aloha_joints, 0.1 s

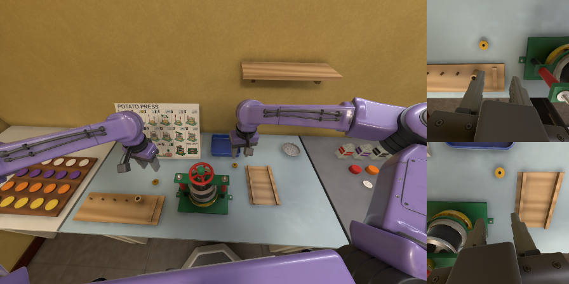R joints 121 42 60 111 -45 -90 84, 464 -153 197, 1 0 -100, 5 -100 0, 42. L joints 119 54 64 117 -47 -97 67, 444 201 196, 1 0 -100, -35 -94 -1, 42. Torso joints 755. Base. Head -6 49. Camera 127 -8 669, 66 -7 -75, -11 -99 0
[2.078, 0.949, 1.110, 2.050, -0.827, -1.687, 1.168, 0.45, 2.119, 0.741, 1.051, 1.937, -0.784, -1.563, 1.458, 0.45, 0.755, 0.000, 0.000, 0.000, -0.107, 0.850]

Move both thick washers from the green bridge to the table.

[2.152, 0.829, 1.146, 2.082, -0.710, -1.695, 1.298, 0.41, 2.216, 0.701, 1.088, 2.053, -0.681, -1.593, 1.602, 0.42, 0.756, 0.000, 0.000, 0.000, -0.105, 0.850]
